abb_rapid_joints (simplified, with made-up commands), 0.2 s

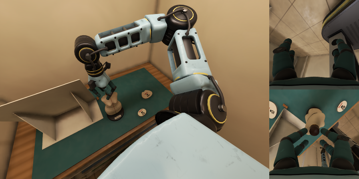R joints 123 45 -112 118 -69 81 41, 398 -145 1122, 0 0 -100, -90 -43 0, 32, tips 19 -24 131, 19 24 131, -19 24 131, -19 -24 131. L joints -7 19 -82 21 -83 21 -63, -79 289 505, -42 -12 -90, 62 -76 -19, 112, tips 19 66 131, 19 -66 131, -19 -66 131, -19 66 131. Torso joints 784. Base. Head -46 50. Camera 105 -55 1480, 44 -46 -77, -72 -70 0
T_ROB_R: MoveAbsJ [122.9,45.5,-112.5,118.4,-69.0,81.3,41.0], v10, fine, tool0;
T_ROB_R: g_MoveTo 32.3;
T_ROB_R: Set_thumb [19.1,-24.2,131.1];
T_ROB_R: Set_index [18.6,24.3,130.8];
T_ROB_R: Set_middle [-18.6,24.1,131.0];
T_ROB_R: Set_ring [-18.6,-24.5,130.8];
T_ROB_L: MoveAbsJ [-7.3,18.8,-81.7,20.8,-82.8,21.2,-63.3], v10, fine, tool0;
T_ROB_L: g_MoveTo 111.7;
T_ROB_L: Set_thumb [18.6,66.1,131.1];
T_ROB_L: Set_index [18.6,-66.1,131.0];
T_ROB_L: Set_middle [-18.6,-66.1,131.0];
T_ROB_L: Set_ring [-18.6,66.1,131.0];
Set_torso [784.4];
Set_base [0.0,0.0,0.0];
Set_head [-45.7,50.4];

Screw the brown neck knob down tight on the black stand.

T_ROB_R: MoveAbsJ [122.3,46.2,-111.5,119.0,-69.3,82.0,32.9], v20, fine, tool0;
T_ROB_R: Set_thumb [19.1,-24.4,130.7];
T_ROB_R: Set_middle [-18.6,24.1,131.1];
T_ROB_R: Set_ring [-18.6,-24.8,130.7];
T_ROB_L: MoveAbsJ [-7.3,18.9,-81.7,20.9,-82.8,21.2,-63.3], v10, fine, tool0;
